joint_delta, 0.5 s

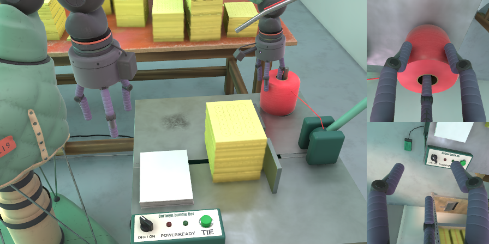R joints -29 27 21 84 -19 57 42, 500 58 290, 1 4 -100, 2 100 4, 74. L joints 40 46 5 64 -22 48 51, 532 626 107, 6 8 -100, -98 18 -5, 54. Torso joints 222. Camera 954 -261 705, -51 59 -62, 76 65 -1

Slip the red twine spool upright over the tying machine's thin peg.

R543536545501533340493453 L495352550668560437527509
